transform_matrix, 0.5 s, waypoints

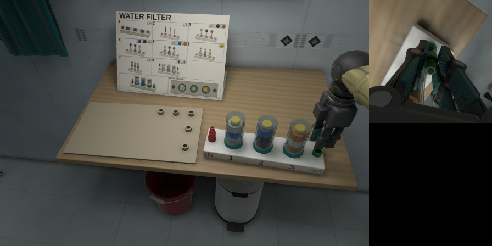R 770 -458 101, 0 0 -100, -91 -42 0, 18. Base. Camera 159 -322 722, 63 29 -72, 36 -93 -6
matrix: 0.418 -0.908 0.001 0.770 -0.908 -0.418 -0.003 -0.458 0.003 0.001 -1.000 0.101; gripper: 0.018
base: 0.000 0.000 0.000

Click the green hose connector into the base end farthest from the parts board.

matrix: 0.418 -0.909 0.003 0.770 -0.909 -0.418 -0.002 -0.457 0.003 -0.002 -1.000 0.096; gripper: 0.010
